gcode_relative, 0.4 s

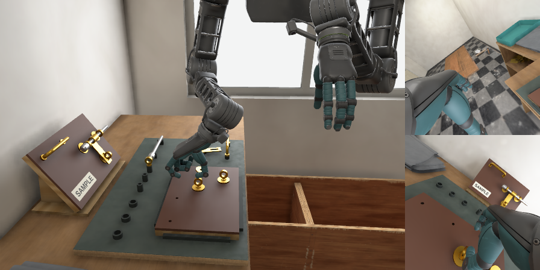R 374 -320 71, 0 2 -100, 1 -100 -2, 25, tips 16 19 106, 17 75 108, 7 43 74, -10 40 66. L 494 -10 318, 0 0 -100, -100 0 0, 96, tips 15 12 123, 21 -106 124, 4 -106 125, -13 -107 122. Camera 1132 -193 547, -91 -10 -41, -10 99 -2

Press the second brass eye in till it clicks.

T1 G91 G1 X1.4 Y0.2 Z36.4 A0.0 B0.0 C0.0 S28.4
T1 M100 (thumb) -1.6 2.7 -1.8
T2 G91 G1 X0.0 Y0.6 Z0.0
